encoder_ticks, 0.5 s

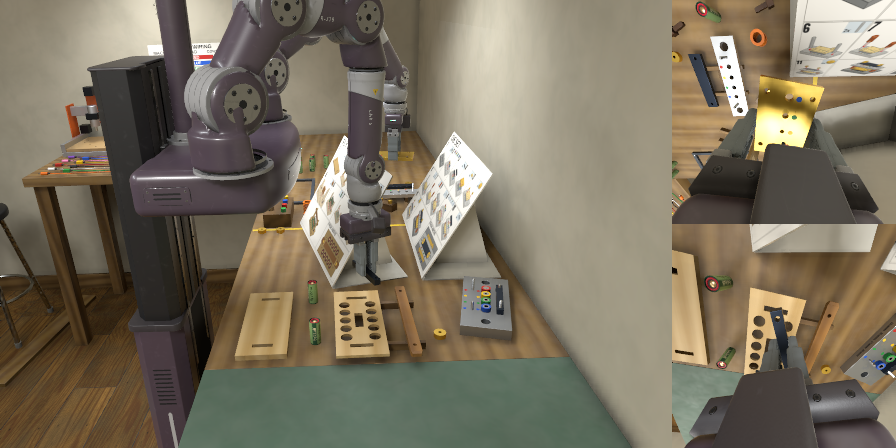R joints -37 35 50 98 9 -2 -86, 286 -24 970, 0 0 -100, 91 41 0, 14. L joints 47 54 15 70 0 40 -58, 401 546 1063, 0 0 -100, -20 -98 0, 74. Torso joints 932. Base. Camera 243 -1017 1488, -2 92 -39, 100 0 -3
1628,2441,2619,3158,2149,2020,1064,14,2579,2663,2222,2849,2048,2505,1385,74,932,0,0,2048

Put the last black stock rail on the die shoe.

1624,2441,2616,3165,2156,2015,1062,6,2582,2657,2223,2855,2050,2504,1380,62,932,33,-28,2063
